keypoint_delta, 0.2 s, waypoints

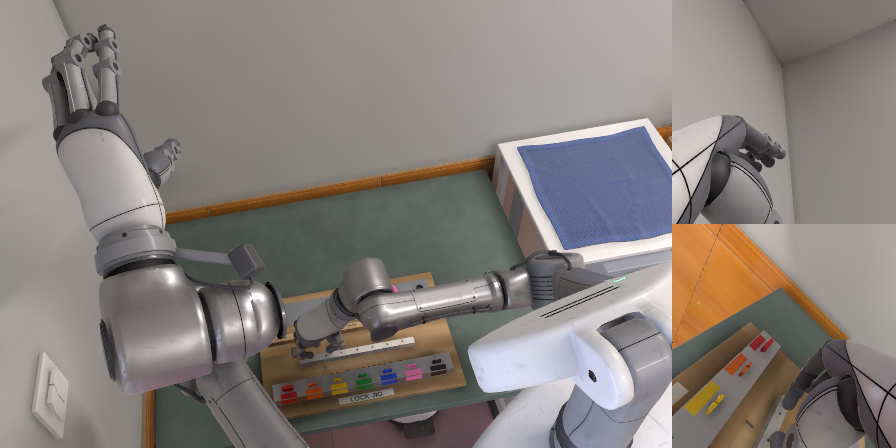R -121 1189 673, -2 100 9, -97 1 -24, 13, tips 16 31 122, 18 72 123, 7 47 80, -11 44 72. L -213 382 493, -4 17 98, 37 92 -14, 104, tips 9 10 133, 25 -112 135, 6 -113 135, -11 -113 131. Base. Camera 1235, -6 76 65, 100 8 0

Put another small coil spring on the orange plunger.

R504501495505498507495498513t500500500i500501500m500500499r500500500 L501500500499501499499501499 B500500500
